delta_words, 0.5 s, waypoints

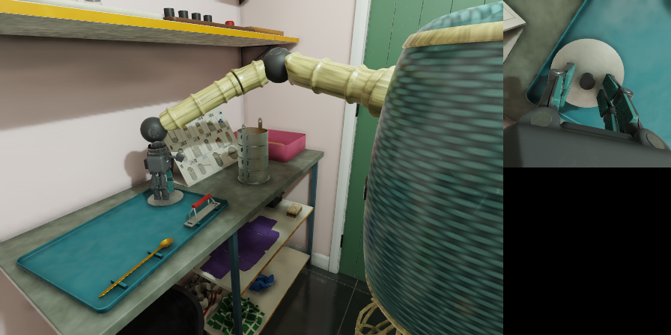R -334 433 873, 0 100 0, -5 0 -100, 50. Base. Camera 471, -1 37 93, 100 3 0

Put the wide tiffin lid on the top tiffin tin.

R right 1 down 6 tipaway 0 close 38 B500500500
